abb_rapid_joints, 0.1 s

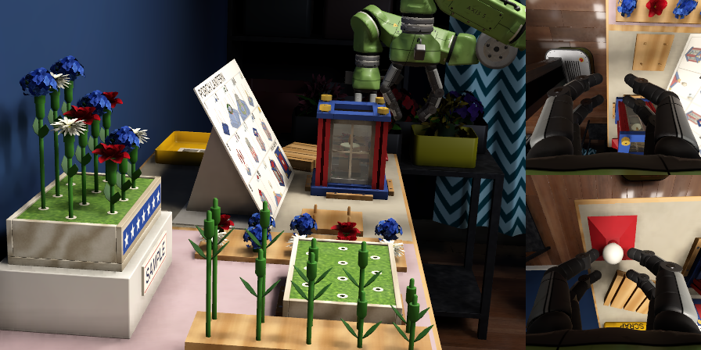R joints 10 6 33 65 133 130 33, 531 -276 87, 0 0 -100, 0 100 0, 39, tips 19 -27 146, 18 28 147, -18 28 147, -18 -27 147. L joints 8 -26 89 52 116 152 -72, 464 253 226, 1 0 -100, 100 0 1, 30, tips 19 23 146, 18 -23 146, -18 -23 146, -18 23 147. Torso joints 832. Base. Camera 608 1901 537, 8 -96 -26, -100 -9 3
T_ROB_R: MoveAbsJ [10.0,6.0,32.8,64.6,133.0,130.3,33.0], vmax, fine, tool0;
T_ROB_R: g_MoveTo 39.0;
T_ROB_R: Set_thumb [18.6,-27.3,146.4];
T_ROB_R: Set_index [18.4,27.7,146.8];
T_ROB_R: Set_middle [-18.4,27.8,146.8];
T_ROB_R: Set_ring [-18.4,-27.5,146.7];
T_ROB_L: MoveAbsJ [8.2,-26.2,89.2,51.8,116.4,152.0,-72.1], vmax, fine, tool0;
T_ROB_L: g_MoveTo 30.0;
T_ROB_L: Set_thumb [18.5,23.0,146.5];
T_ROB_L: Set_index [18.4,-23.0,146.1];
T_ROB_L: Set_middle [-18.4,-22.6,146.4];
T_ROB_L: Set_ring [-18.4,23.2,146.8];
Set_torso [832.3];
Set_base [0.0,0.0,0.0];

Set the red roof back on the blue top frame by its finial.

T_ROB_R: MoveAbsJ [10.1,6.0,32.5,64.8,133.4,129.6,33.4], vmax, fine, tool0;
T_ROB_R: g_MoveTo 30.6;
T_ROB_R: Set_thumb [18.6,-26.3,146.4];
T_ROB_R: Set_index [18.4,24.7,146.8];
T_ROB_R: Set_middle [-18.4,24.8,146.8];
T_ROB_R: Set_ring [-18.4,-25.5,146.7];
T_ROB_L: g_MoveTo 30.2;
T_ROB_L: Set_thumb [18.5,23.1,146.5];
T_ROB_L: Set_index [18.4,-23.1,146.1];
T_ROB_L: Set_middle [-18.4,-22.5,146.5];
T_ROB_L: Set_ring [-18.4,23.3,146.4];
Set_base [0.1,0.0,0.0];
